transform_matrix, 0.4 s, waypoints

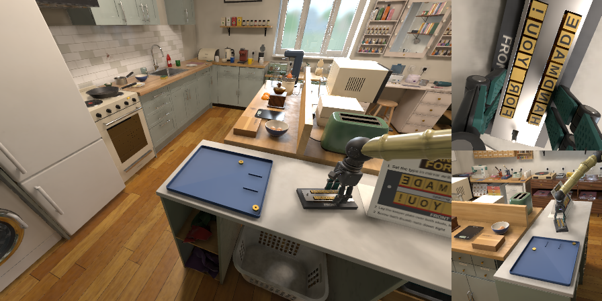R 632 -473 922, 0 0 -100, 100 -1 0, 60. Base. Camera 138 -2 1507, 81 0 -59, -1 -100 0
matrix: 0.011 1.000 -0.004 0.632 1.000 -0.011 0.003 -0.473 0.003 -0.004 -1.000 0.922; gripper: 0.060
base: 0.000 0.000 0.000

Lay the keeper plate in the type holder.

matrix: 0.012 1.000 -0.005 0.632 1.000 -0.012 0.004 -0.473 0.004 -0.005 -1.000 0.921; gripper: 0.072
